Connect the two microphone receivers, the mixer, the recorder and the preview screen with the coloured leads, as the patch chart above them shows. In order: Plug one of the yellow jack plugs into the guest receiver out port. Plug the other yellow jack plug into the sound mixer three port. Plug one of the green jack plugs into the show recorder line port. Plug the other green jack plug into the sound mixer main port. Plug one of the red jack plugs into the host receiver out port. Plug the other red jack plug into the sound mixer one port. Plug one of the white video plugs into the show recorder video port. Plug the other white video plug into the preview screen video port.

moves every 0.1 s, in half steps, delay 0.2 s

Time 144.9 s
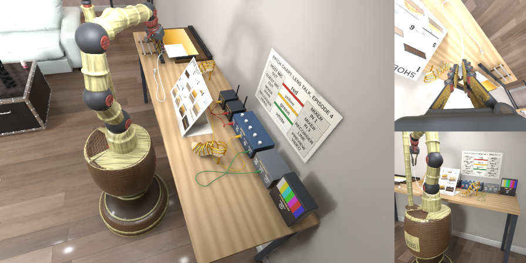C549 R465673552518590540412497548010e416602428

R523474375507540512500
R527478374505540514500
R527484374501540514500
R529488374497540514500
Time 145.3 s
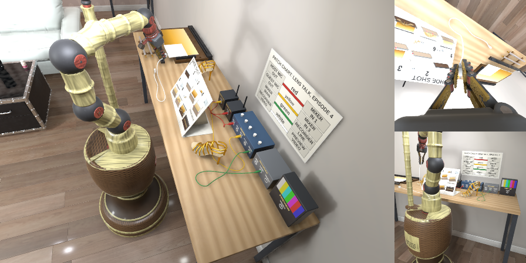C549 R469668530522588542427487567010e406606412

R531492374493542512500
R533496376489542513500
R533500376487542513500
R535502376487542513500
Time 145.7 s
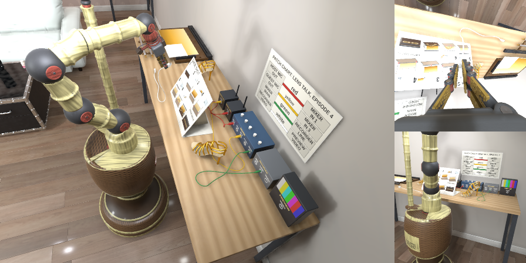C549 R475667504524590535450480585010e390611404

R537502376489542511500
R539504376489540511500
R541506374489540511500
R541506374490542509500
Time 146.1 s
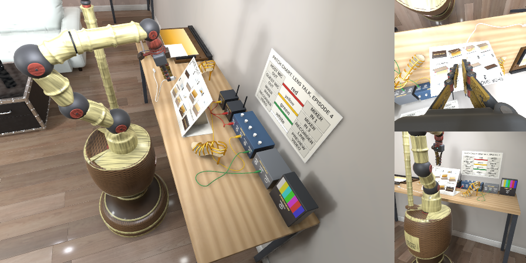C549 R482668478524594523479482596010e376613413

R543506374490540507500
R543506372490540507500
R545508369492540506500
R547510369494538504500
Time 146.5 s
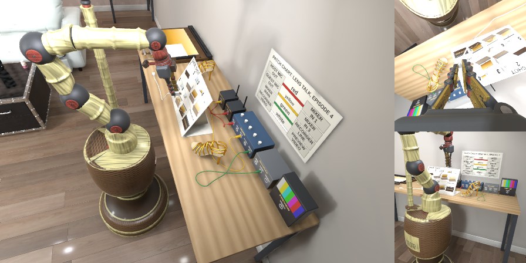C549 R491670450523597511512486598010e373611436

R547510369496536504500
R547512369496536504500
R549512369498536504500
R551514369500536502500
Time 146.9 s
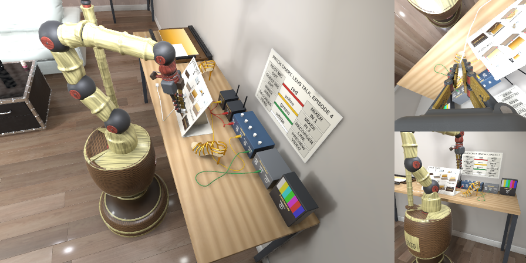C549 R500672423521598505538487592010e386606449

R551516369502534500500
R553520371504532498500
R555526373506528494500
R560532377510526491500
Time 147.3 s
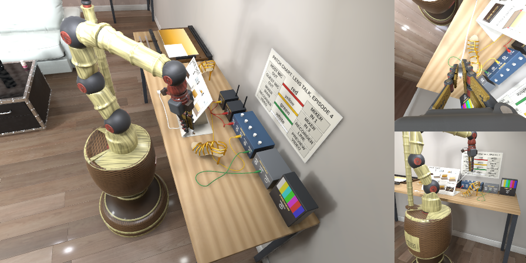C549 R509675400521598503557486581010e401603448

R562538381513524487500
R566544386519520481500
R566552392523516475500
R569558400524512471500
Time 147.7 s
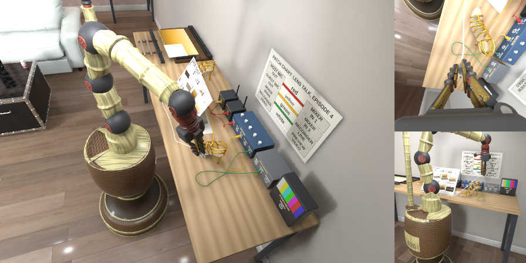C549 R523684373530595509569471566010e425602434

R571566410526508469500
R572574420530504464500
R574580428530502462500
R575586434530500462500
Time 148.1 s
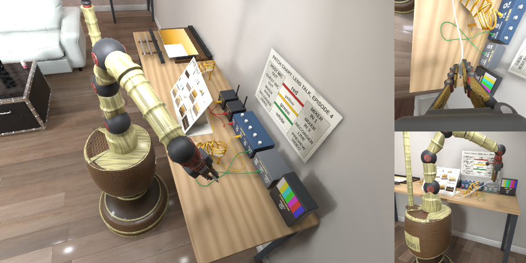C549 R536695356547585523566449555010e437605419

R573590444530500464500
R572596452528498468500
R568598462523498473500
R563596471519498481500
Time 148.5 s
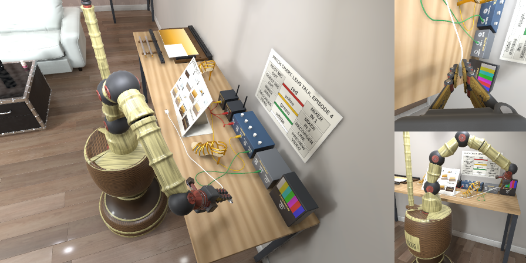C549 R551713343565565540550424541010e451619394

R553586479515498485500
R543572488513498489500
R532556494510498493500
R522538497
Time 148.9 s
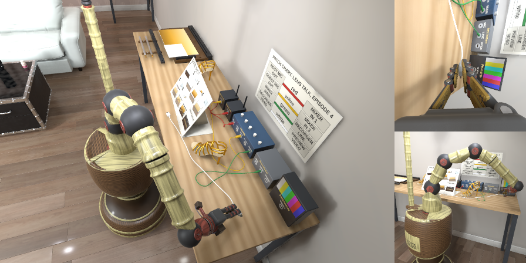C549 R563732336570551550540414531010e464638375

R514522499502500498500
R506510502
R502504502
hold
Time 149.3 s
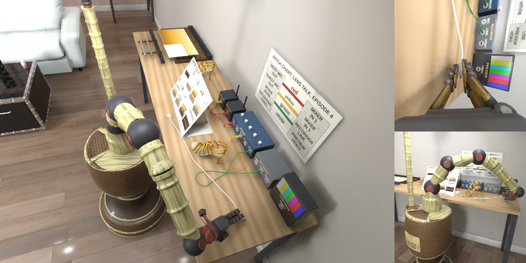C549 R568740335571547553538412528010e469647370

R498498502
hold
hold
hold
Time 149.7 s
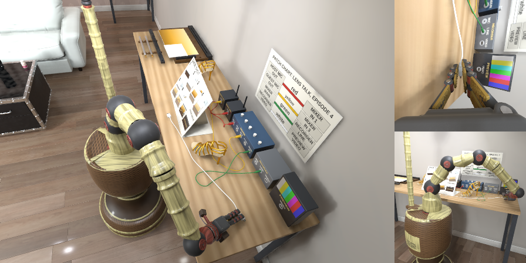C549 R568741335571547552538412528010e469648369

hold
R498496504
R498496506
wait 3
R498498502
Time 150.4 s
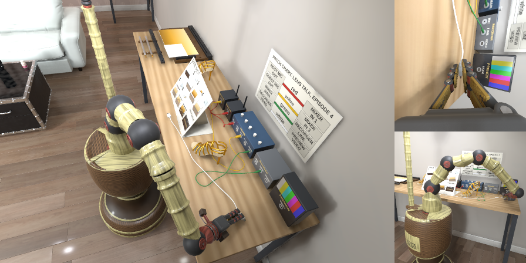C549 R568741336571547552538412528010e469648369

R498502502
R498506502
R498508502
R498506502
R498504502
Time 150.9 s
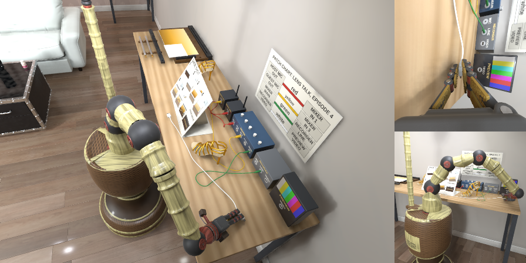C549 R568742336571547553538412528010e470648369

hold
hold
R498498500
hold
